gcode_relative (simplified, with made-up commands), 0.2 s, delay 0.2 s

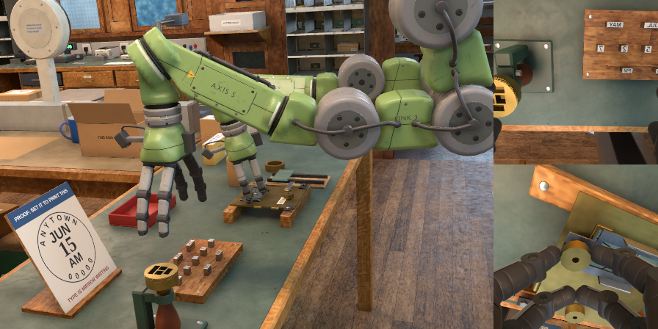R 490 -129 66, -20 -10 -97, 42 -91 0, 22, tips 19 -19 147, 18 19 147, -18 7 143, -18 -8 143. L 483 285 185, 0 0 -100, 0 -100 0, 126, tips 18 74 147, 18 -74 147, -18 -74 147, -18 74 147. Base. Camera 54 1065 535, 34 -89 -30, -94 -33 -7

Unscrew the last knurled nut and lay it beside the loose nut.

T1 G91 G1 X1.0 Y6.4 Z0.2 A0.0 B0.2 C-23.0 S28.7
T1 M100 (thumb) 0.0 -0.9 0.0
T1 M100 (index) 0.0 1.4 0.0
T1 M100 (middle) 0.0 3.5 0.5
T1 M100 (ring) 0.0 -3.9 0.4
T2 G91 G1 X0.0 Y-0.4 Z0.1
